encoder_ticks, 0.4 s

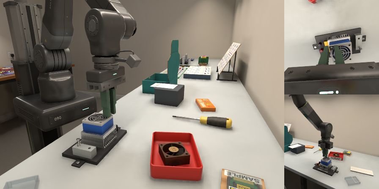R joints 0 33 101 0 46 167, 478 -66 896, 0 0 -100, 22 -98 0, 14. Torso joints 438. Camera 853 -383 1089, -60 75 -29, 78 62 -1
2049,2424,3194,2048,2576,3953,14,438

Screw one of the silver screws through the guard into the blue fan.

2048,2425,3195,2045,2575,3510,14,438
